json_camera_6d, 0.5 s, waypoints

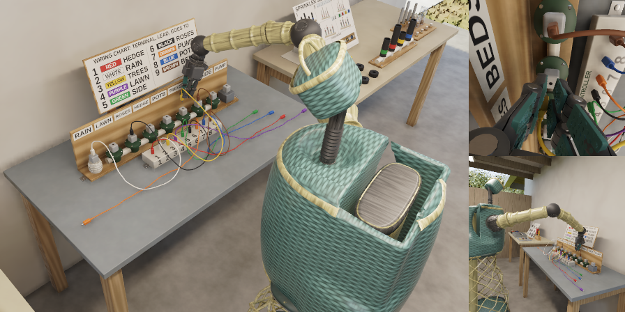R -213 -282 2143, -31 81 50, 52 58 -63, 12. Base. Camera 1355, 5 -76 -65
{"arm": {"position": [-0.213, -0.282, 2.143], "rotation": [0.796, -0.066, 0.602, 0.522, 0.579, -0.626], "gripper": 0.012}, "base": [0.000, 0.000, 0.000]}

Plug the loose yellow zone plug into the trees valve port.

{"arm": {"position": [-0.211, -0.262, 2.152], "rotation": [0.796, -0.066, 0.601, 0.522, 0.579, -0.627], "gripper": 0.000}, "base": [0.000, 0.000, 0.000]}
